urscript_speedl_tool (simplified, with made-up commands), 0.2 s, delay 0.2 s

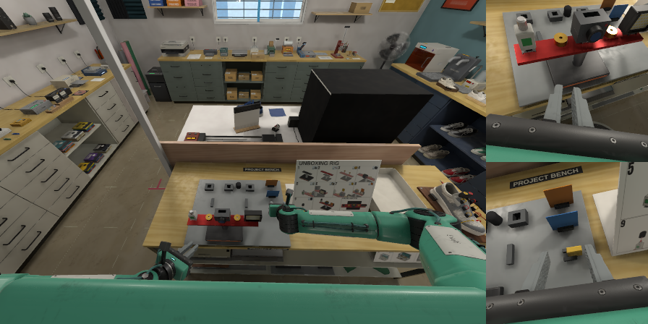R 171 723 388, 2 71 70, 100 0 -4, 52. L -194 681 184, 35 64 69, 89 1 -46, 14. Base. Head 1 47. Camera 849, 0 73 68, 100 0 0

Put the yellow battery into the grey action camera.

right: speedl(in_tool([-0.029, 0.014, 0.034, 0.00, 0.07, 0.00]), a=5)
right: rq_move(135)
left: speedl(in_tool([0.000, 0.000, 0.000, 0.00, 0.00, 0.00]), a=5)
left: rq_move(222)
set_base([0.000, 0.000, 0.00])
set_head([0.00, 0.00])
